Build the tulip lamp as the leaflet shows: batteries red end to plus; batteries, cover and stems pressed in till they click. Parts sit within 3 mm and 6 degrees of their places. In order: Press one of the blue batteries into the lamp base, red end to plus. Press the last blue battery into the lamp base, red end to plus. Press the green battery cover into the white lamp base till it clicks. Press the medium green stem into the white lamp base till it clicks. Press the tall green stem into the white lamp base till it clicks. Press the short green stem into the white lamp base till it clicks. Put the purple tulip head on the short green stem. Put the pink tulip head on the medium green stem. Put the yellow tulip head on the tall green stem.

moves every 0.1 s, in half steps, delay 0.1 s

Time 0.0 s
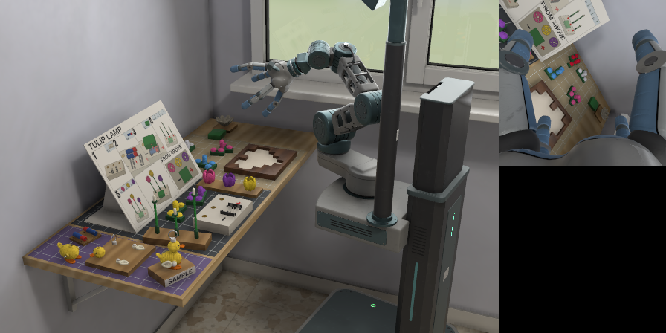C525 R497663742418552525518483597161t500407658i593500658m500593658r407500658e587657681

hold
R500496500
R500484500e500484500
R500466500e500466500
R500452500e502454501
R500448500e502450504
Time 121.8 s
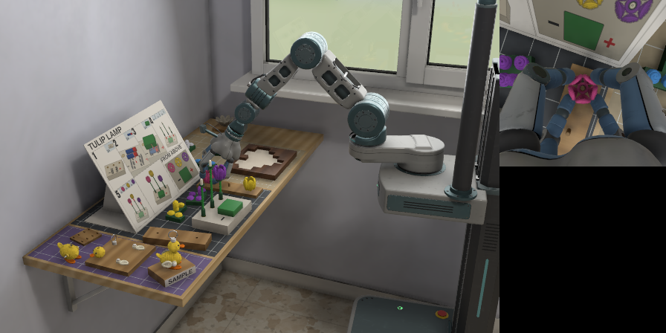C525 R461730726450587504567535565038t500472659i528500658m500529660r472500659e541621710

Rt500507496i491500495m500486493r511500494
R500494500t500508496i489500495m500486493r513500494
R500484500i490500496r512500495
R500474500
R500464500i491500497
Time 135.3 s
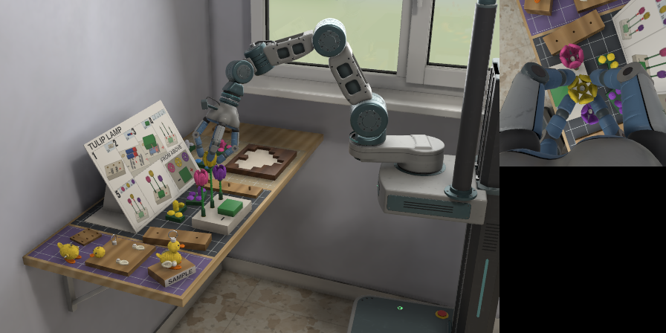C525 R466689674466586463489535593036t500473657i527500657m500527658r472500657e555609699

Rt500499500i501500500m500501500r499500500
R500502500t500497500i503500500m500503500r497500500
R500500500t500495500i505500500m500505500r495500500
R500496500t500494500i507500500m500507500r493500500
R501486503i505500500r495500500
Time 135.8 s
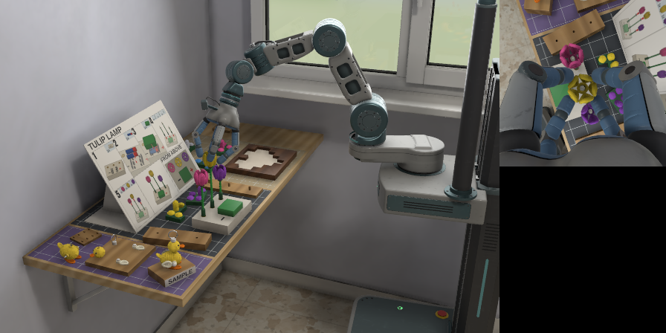C525 R466689674466586463489535593044t500469657i531500657m500531658r469500657e555609699

R504474505i502500500m500503499r498500500
R506462506
R506450506
R509436508
R512424512
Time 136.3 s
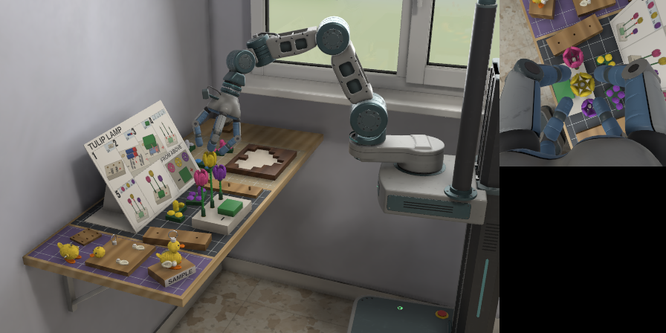C525 R468680675466586463489535593051t500465658i534500657m500535657r466500657e557608700

R516420517
R516426519
R513444517
R511462513
R506480506
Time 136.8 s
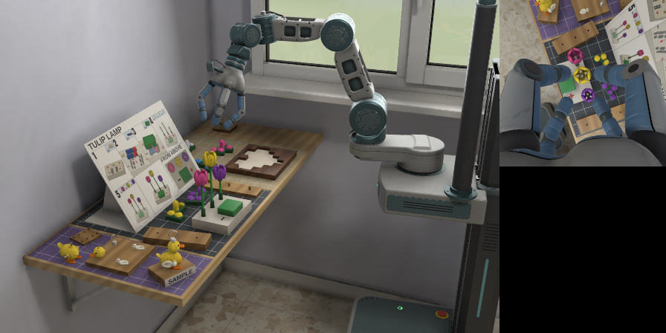C525 R471662679465586463489535593051t500465658i534500657m500535657r466500657e561606703

hold
hold
hold
hold
hold
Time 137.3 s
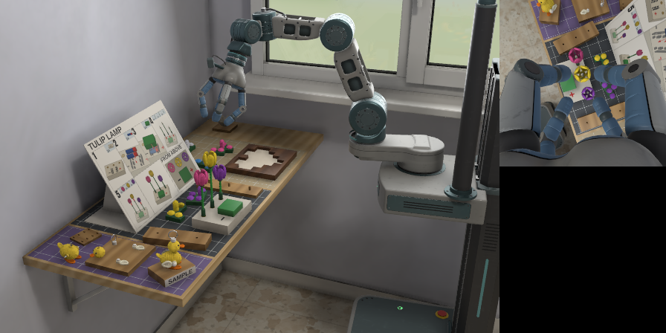C525 R472660680466586463489535593051t500465658i534500657m500535657r466500657e561606704

hold
hold
hold
hold
hold
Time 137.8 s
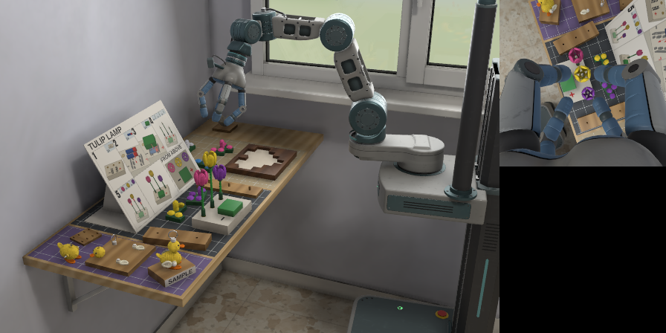C525 R472660680466586463489535593051t500465658i534500657m500535657r466500657e561606704

done
